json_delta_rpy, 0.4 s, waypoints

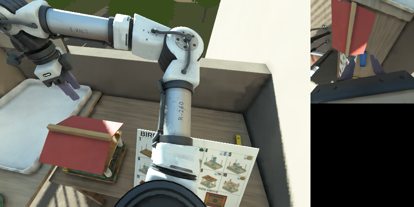R 571 293 409, 7 -17 -98, 93 38 0, 45. Base. Camera 250 7 718, 68 6 -73, 9 -100 0

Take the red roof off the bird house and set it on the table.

{"arm": {"position": {"x": -57.7, "y": 20.6, "z": -62.0}, "rotation": {"roll": 9.5, "pitch": 3.9, "yaw": -26.3}}, "base": {"forward": 0.2, "left": 0.0, "turn_left": 0.0}}
